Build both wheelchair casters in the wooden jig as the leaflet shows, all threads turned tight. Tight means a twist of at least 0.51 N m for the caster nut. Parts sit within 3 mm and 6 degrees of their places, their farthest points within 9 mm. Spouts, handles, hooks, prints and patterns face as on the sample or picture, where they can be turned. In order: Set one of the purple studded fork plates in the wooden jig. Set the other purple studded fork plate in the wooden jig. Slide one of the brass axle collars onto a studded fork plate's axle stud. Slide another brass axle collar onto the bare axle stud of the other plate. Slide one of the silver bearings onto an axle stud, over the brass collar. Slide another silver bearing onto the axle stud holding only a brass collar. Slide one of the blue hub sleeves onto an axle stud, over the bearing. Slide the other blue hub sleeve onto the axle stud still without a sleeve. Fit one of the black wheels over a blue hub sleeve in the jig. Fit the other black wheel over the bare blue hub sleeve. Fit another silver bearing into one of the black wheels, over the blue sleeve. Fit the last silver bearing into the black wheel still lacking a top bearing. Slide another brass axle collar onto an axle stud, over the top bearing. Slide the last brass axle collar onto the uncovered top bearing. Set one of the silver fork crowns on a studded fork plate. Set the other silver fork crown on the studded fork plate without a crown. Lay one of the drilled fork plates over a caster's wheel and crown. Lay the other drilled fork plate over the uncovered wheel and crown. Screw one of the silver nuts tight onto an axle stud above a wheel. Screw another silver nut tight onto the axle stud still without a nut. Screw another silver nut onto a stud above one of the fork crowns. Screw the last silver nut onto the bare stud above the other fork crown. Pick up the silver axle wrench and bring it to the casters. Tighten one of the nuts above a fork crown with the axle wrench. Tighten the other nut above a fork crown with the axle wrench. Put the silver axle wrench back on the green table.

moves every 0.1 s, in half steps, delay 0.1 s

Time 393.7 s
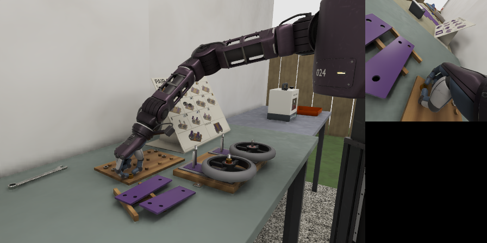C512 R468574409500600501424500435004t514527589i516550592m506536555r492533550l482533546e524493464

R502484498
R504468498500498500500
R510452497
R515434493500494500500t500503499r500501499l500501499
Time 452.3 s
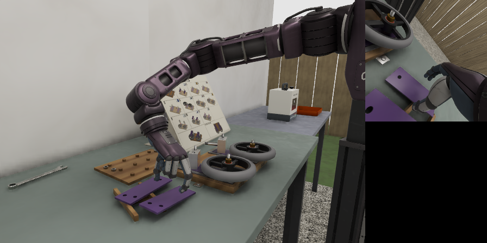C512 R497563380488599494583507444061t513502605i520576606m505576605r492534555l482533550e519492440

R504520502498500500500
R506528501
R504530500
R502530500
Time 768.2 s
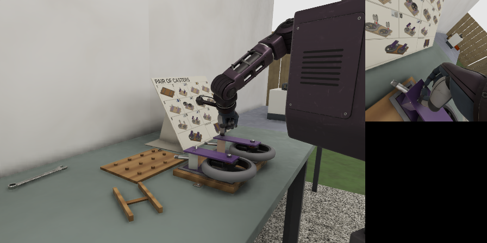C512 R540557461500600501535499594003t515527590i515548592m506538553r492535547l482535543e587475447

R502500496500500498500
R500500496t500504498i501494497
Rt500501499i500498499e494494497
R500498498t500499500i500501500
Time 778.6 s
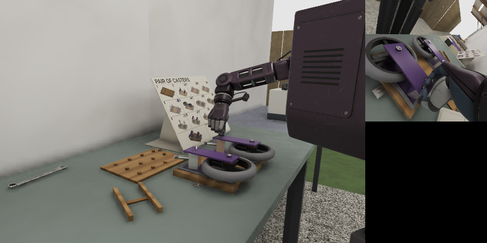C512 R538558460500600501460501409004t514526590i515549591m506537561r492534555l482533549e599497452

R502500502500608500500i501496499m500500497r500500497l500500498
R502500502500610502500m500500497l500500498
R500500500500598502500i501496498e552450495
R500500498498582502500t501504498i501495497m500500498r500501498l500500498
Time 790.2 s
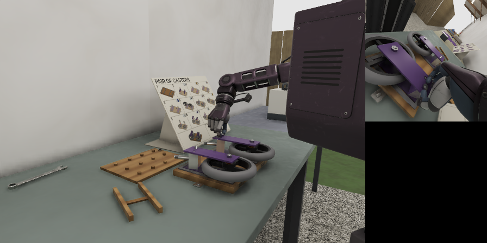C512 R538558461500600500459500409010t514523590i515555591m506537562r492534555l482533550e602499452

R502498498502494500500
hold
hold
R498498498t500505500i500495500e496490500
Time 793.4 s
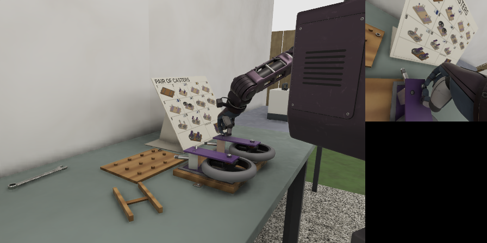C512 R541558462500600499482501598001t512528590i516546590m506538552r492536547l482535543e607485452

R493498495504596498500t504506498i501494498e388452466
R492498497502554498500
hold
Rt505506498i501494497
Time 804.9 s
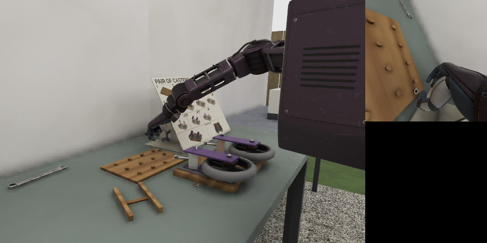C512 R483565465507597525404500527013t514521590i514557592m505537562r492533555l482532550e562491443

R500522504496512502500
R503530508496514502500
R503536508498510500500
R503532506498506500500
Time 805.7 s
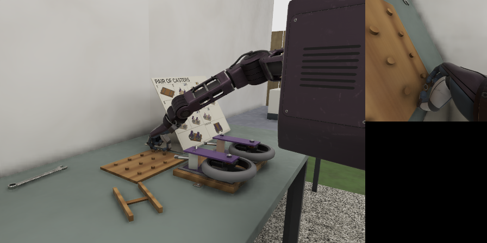C512 R484575468508598521407500536013t514521590i514557591m505537562r492533555l482532550e560499442

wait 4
Rt500504500i500496501
hold
Rt501504500
Rt501503500i501496501
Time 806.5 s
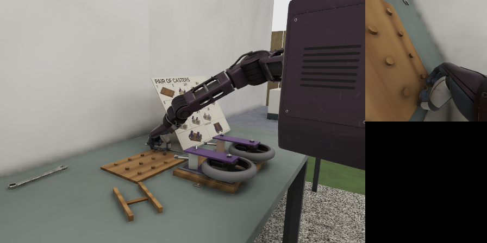C512 R484575468508597521407500536009t514524591i515554591m505537562r492533555l482532550e560499442

Ri500496501m500500501
Rt500497500i501496501
Ri500496501
Rt500501499i500499499
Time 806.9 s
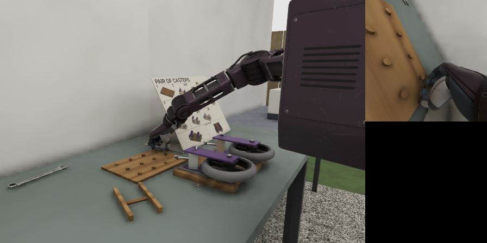C512 R484575468508598521407500536005t515526591i515550591m505537562r492533555l482532550e560499442

Rt500505498i500497498m500500497r500500498l500500498
Rt500506498
Rt500504499r500500497l501500498
Rm500500497l501500498
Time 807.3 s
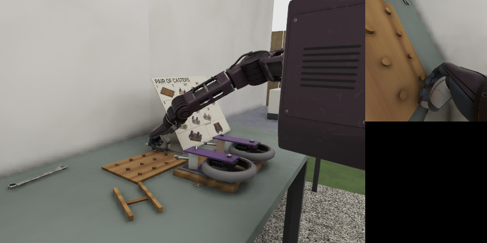C512 R484575468508598521407500536004t515526590i516548590m505537560r492533554l482533549e560499442

Rr500500498
Rm500500497r499500498l500500498
hold
Rm500500497r500500498l500500498
R500500498
R500496498
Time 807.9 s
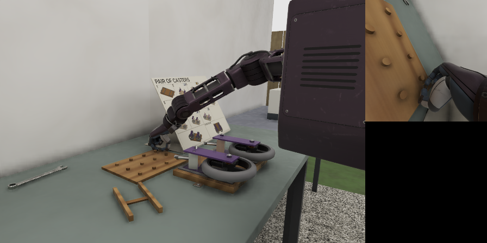C512 R484575468508597521407500536003t515526590i515548590m505537556r492533550l482533546e560499442

R500488498
R502478496i501496499m500501499r499501499l500501499
R503462492502492500500i500497499m500501500l500501500e509468507
R507448485502484500500t500502500m500500501r499502500l500501500e519456508
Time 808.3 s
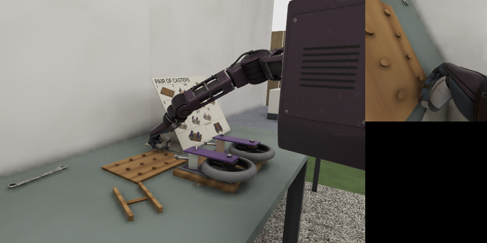C512 R484573468508597521407500536004t515526590i515548591m505537554r492533549l482533545e561498442

R514432479500472500500m500499502r500501501e535446513
R519420470498460500500m500499502l500500501e545440514
R525416466500452500500m500500502r500500501e551438511
R527416461500446500500e555452511
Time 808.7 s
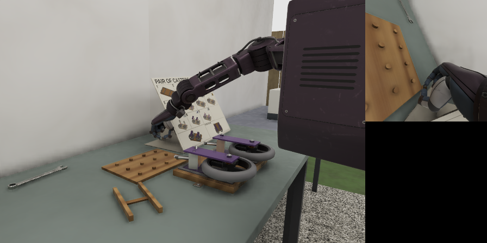C512 R486560464504597522402500518004t514526591i515548591m505537556r492535550l482534545e567487445

R526430459500444500500t500504499
R526450459500442500500i501496499
R528472459500442498500i501496498m500500499r500500499
R528490457498440498500t501505498i501495498r500501499l500501499
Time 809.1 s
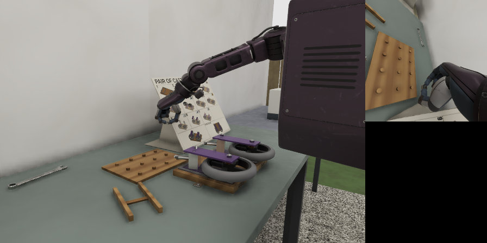C512 R492546457495597523402500480003t514526591i515548591m505537557r492535550l482534546e578481447

R528498457498438500500m500500498
R528500457500438500500r500501499
R528500459500440500500i501495497l501500499e512524503
R528500459500440498500
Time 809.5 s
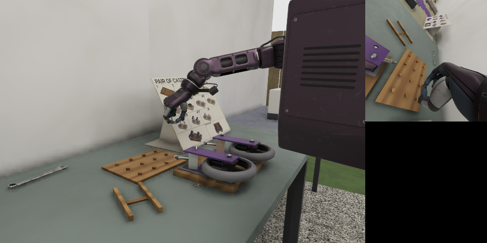C512 R497544448486597519420500441003t515527591i516548592m505537555r492536549l481535545e585488449

R528500459500440498500
R528500459500440498500
R528500459500440500500
R528502457500438500500
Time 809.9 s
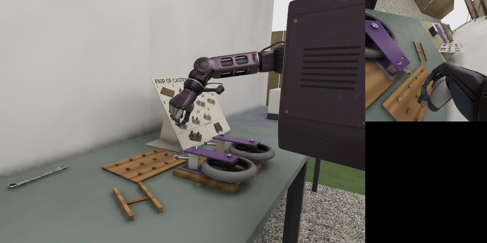C512 R503545440480597512452501413003t515527591i516548592m505537555r492536549l482534544e585492449

R528506457500438500500e484506499
R526510459500440498500e478500498
R526514459500440498500
R525516462500442498500t500504499i501496498
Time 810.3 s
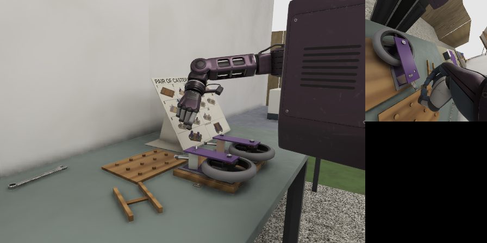C512 R509546432477597502493501400003t515527591i516548592m505537555r492536549l482534544e582494449

R521514466500450500500t499502499i500497498
R518510472500460500500m500500501r500499501l500500501
R511506483500478500500m500500502
hold
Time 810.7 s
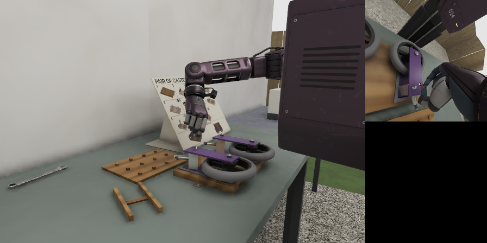C512 R513549425478597494529500404003t514526591i515548592m505537555r492535549l482534544e578497448

Re486442495
Re486440495
hold
hold
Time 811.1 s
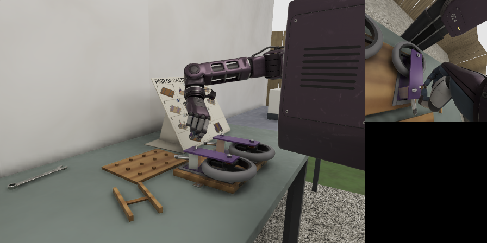C512 R514549424478597492533500406003t514526591i515548591m505537557r492535550l482534545e577493448

hold
hold
hold
R500502496500500498500t501504499i501496498r500500501l500499501
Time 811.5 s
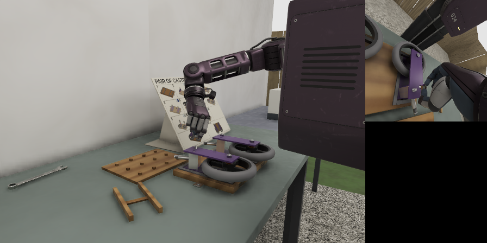C512 R514549424478597493532500405003t514526591i515548591m505537557r492535550l482534545e576489447

R500506496
R498514496502500498500m500500499r500501500l501500500
R498520496502500496500i501495498l500501499e488502497
R498520496502500496500r500500499e484494495
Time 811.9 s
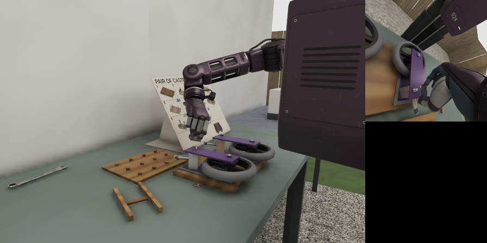C512 R514551424479598493532500405003t515526591i516548591m505537557r492535550l482534546e575490447

R498520496502500498500e488496497
R498516496502500498500i500497498
R500512498
R500510498
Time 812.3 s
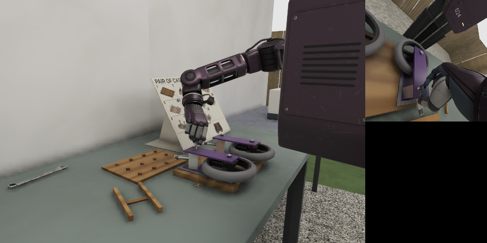C512 R513555424482598494532500405003t515526591i516547591m505537556r492535550l482535545e573490447

R500506496500506500500
R500504498500538500500
R500502498500572500500t501506498
R500502500500590500500t501507497i501496499m500501499r500501499
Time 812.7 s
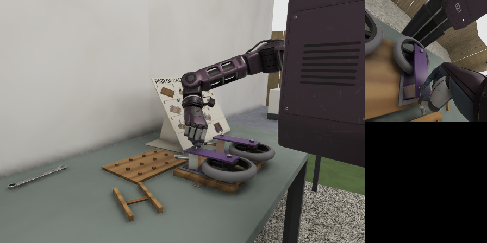C512 R513556424482598496523500403003t514526591i516547590m505537556r492535550l482535545e575491447

R498500500500594500500m500501498r500501498l500500499e561476507
R498500498500592500500t502508497i501495498
R500502498500586500500t502508496i501493497m500500498l500500498
R500502500500574500500
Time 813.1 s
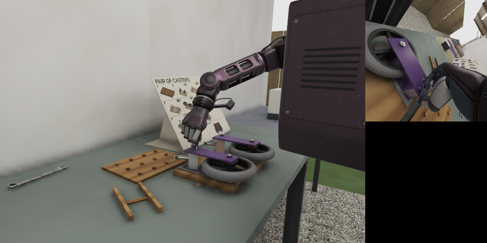C512 R513556425484598510453501412003t514526591i516547591m505538554r492536548l481535544e588484449

R500502500500562500500e501448492
R500502498500548502500i501494497r500500499e493452491
R500502498500538502500e483452487
R502502498500534500500e485466489
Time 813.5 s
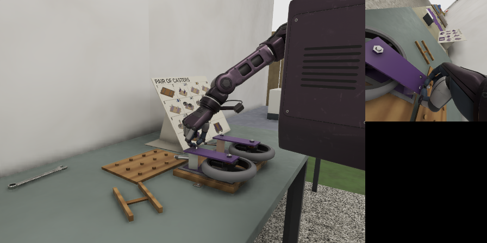C512 R513556425488598516422501438003t514527590i516548592m505538553r492536547l481535543e587473446

R502502496498536498500
R500502496498540500500
R500502500500550500500t502507498i501493496
R500502502502560500500
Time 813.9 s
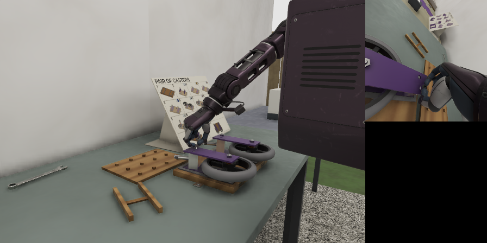C512 R513556425492598517410501456003t514527590i516548592m505538553r492536547l481535543e589476447

R500502502502572500500
R500502502502584502500e480548504
R500502502502592502500e454528500
R500502500500596502500e431514494
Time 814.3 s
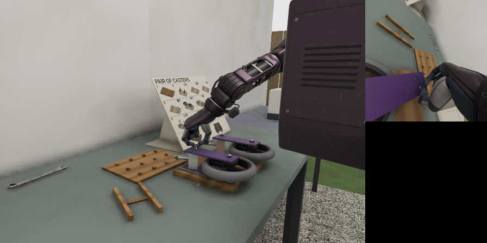C512 R514556426502598519400501504003t514526590i516548592m505538553r492536547l481535543e590488449

R502502500500596500500e412488486
R502502498500596498500e387440468
R502502498502596498500e373404447
R502502500504590498500e384410436
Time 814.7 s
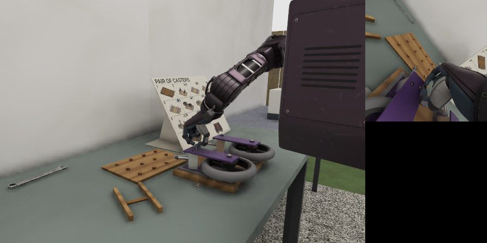C512 R515556426512598513424501565003t515526591i516547591m505538553r492536547l481535543e573484446

R502500502504560500500e427444450
hold
hold
R502502500
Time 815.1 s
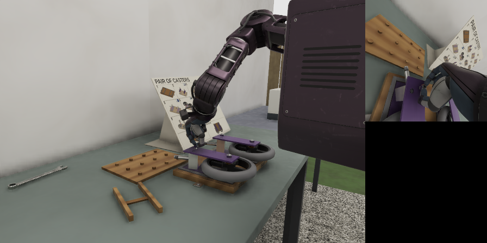C512 R515556426517598508458500591004t515526591i516547591m505538553r492536547l481535543e558472437

hold
Rt500504498i500497498
R500500498t500500499i500500501e493496495
R500500498500500498500t500498500i500502500e493490493
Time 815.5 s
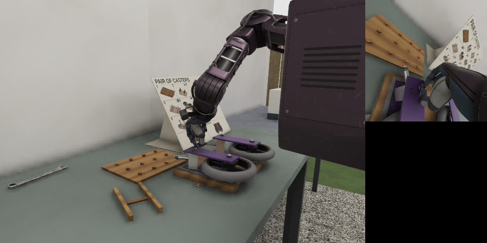C512 R515556426517598508458500591004t515526591i516547591m505538553r492536547l481535543e558472437

Rt500495500i500505500
R500500498500476500500t499494502i499508500m500499502r500500501l500500501e510484499
R498498498498432502500t500498500m500500505r500497503l501499504
R499498494494398505500m500500506r500498505e594508546
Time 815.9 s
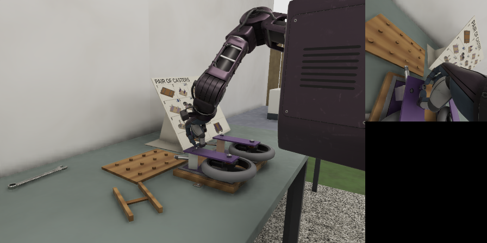C512 R515556426517598509453500588010t515522591i516551591m505537553r492536547l481535543e557470436

R501500494492384505500t500502499i499502500m500500505r500499503e632546562
R502500496492386505500m500500504r500500502l501498503e642564556
R500500500494392503500m500499503r500501503e622558535
R498498498494406503500m500500503l500499502e584536517
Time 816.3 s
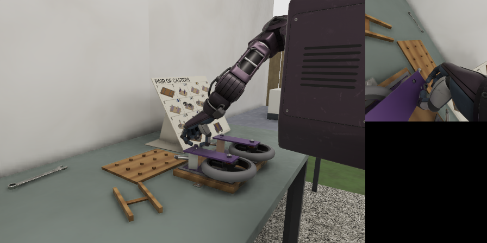C512 R515557425505599513403502523011t515522591i514556591m505537560r492534551l482532547e585478447

R496498496494420503500r500501503e543510504
R496498496494436501500r500500502e514486499
R496498498496446500500l500501501e496480496
R496498500498452500500e494494499
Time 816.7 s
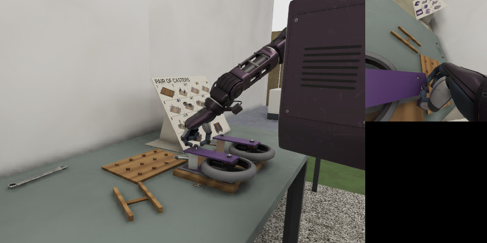C512 R514557425498599510404501474011t515522591i514556591m505537562r492534555l482532549e590478448

R498500500498454500500e507526505
R500500496498450498500
R502500496498444498500
R499500494498432496500
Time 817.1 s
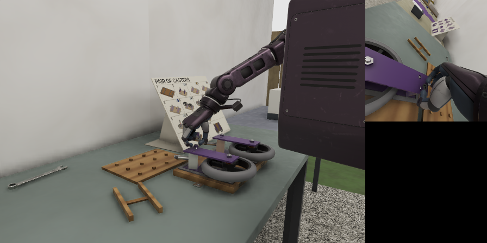C512 R514556425496600507418501443011t515523591i514556591m505537562r492534555l482533550e591482449

R497500494496416496500
R497500494495400494500e437542496
R499500494497390494500e413520488
R499498494499388494500
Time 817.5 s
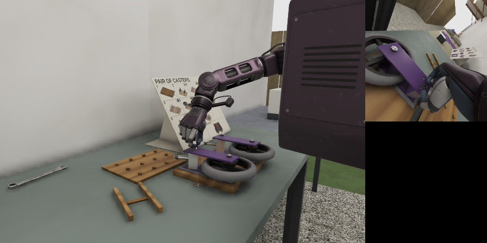C512 R514557425496600502462500408011t515523591i514556591m505537562r492534555l482533550e584493449

R499500494501390492500
R499500494501408494500
R500498496502448496500e431434468
R502498500504482498500
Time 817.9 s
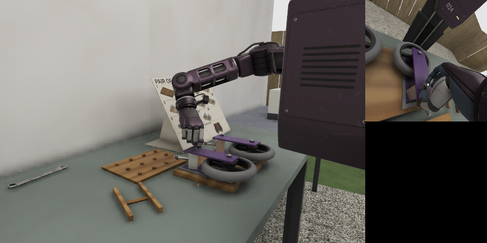C512 R513557424500600499535499406011t515523591i514556591m505537562r492534555l482533550e564491444

hold
hold
hold
hold
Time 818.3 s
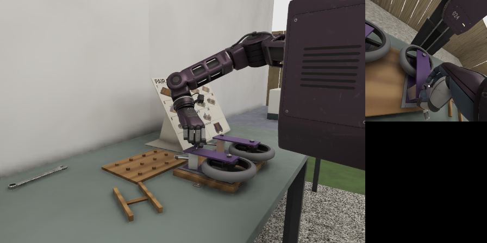C512 R514557424500600500542500409011t515523591i514556591m505537562r492534555l482533550e560486442

R500498496t500505500i501495500
R502498496500500502500
hold
Rt500498500i500495500
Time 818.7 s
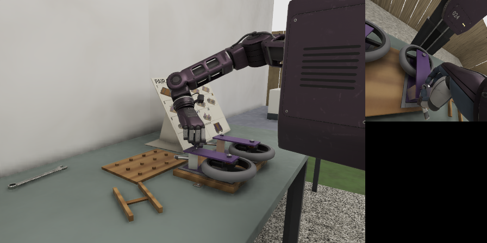C512 R514557424500600500542500409007t515526591i515553592m505537562r492534555l482533550e561486442

Ri500495500
Ri500495500
R500500498i501495500
R500500498500508500500i500497500
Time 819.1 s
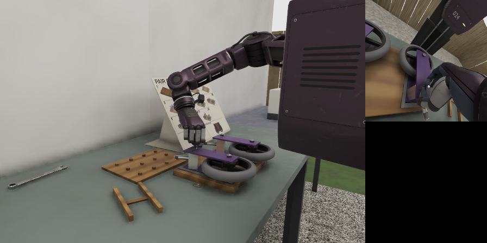C512 R514556424500600500542500409006t514524591i515548592m505537562r492534555l482533550e561485442

R498500498500546500500t500503499i500498499m500500499e529492511
R498500500500588500500t501506498i501496497m500500497r500500498l500500498e567498526
R498500502500610500500t500507497i501494496e595514534
R500500502500616500500m500500497r499500497l501500498e605524531
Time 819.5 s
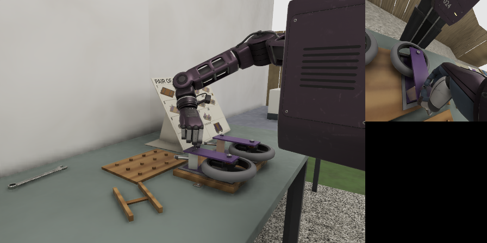C512 R513557424500600500513501401004t514525590i515547592m505537561r492534555l482533549e567485444

R500500502500614500500t501507498i502492496m500500497l501501498
R500500500500608502500r500500498
R500500500500594502500m500500497r500500498l500500498
R502500500498578502500r500500498l500500498e532462497
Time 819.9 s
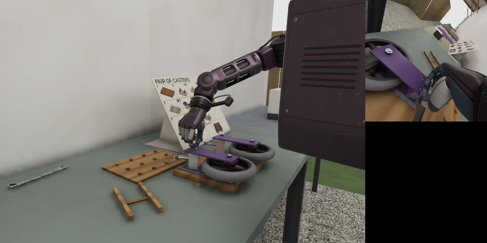C512 R513557425500600501438501422003t514526590i517547592m505537558r491534552l482534547e585485449

R502500500498566500500e516464495
R502500498500556500500m500500498r500500498l500500498e501460492
R502502496500550500500e499470494
R503502494498546500500e514510503
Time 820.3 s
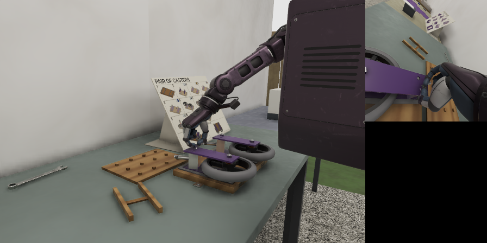C512 R513556425500600501408501460003t514526591i518547593m505537555r492534550l482534545e588477447

R504502496498550500500t502506497i499492495m500501498r500501498l500501499
R502502498500558500500
R502500498502570500500
R502500500502580500500
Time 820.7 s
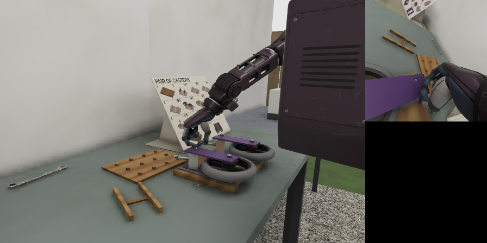C512 R514557425501600500400501501004t514526590i515547592m505538553r492535548l482534543e593485449

R504500500502594502500e468540501
R504500498500608502500e438520498
R504500496500614502500e398486485
R503500494500610500500e373432467
